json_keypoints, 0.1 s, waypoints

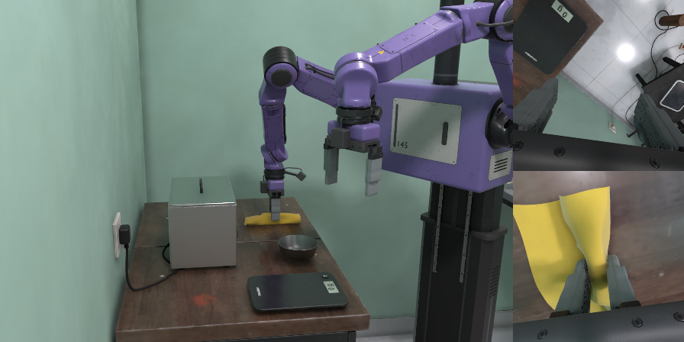R 221 -467 29, 6 8 -100, 55 83 10, 24. L 524 100 322, 0 0 -100, 0 100 0, 94. Base. Camera 1327 778 622, -62 -74 -26, -77 64 0
{"right": {"points": [214.0, -477.2, 148.1, 208.6, -485.7, 26.5, 232.7, -449.2, 30.9]}, "left": {"points": [524.0, 100.5, 441.6, 524.0, 157.5, 321.6, 524.0, 43.5, 321.6]}, "base": [0.0, 0.0, 0.000]}

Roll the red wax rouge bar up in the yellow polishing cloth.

{"right": {"points": [180.0, -529.5, 130.5, 204.8, -491.6, 17.7, 223.0, -464.1, 37.6]}, "left": {"points": [524.6, 100.7, 441.3, 524.5, 157.8, 321.4, 524.5, 43.8, 321.3]}, "base": [0.2, 0.0, 0.001]}
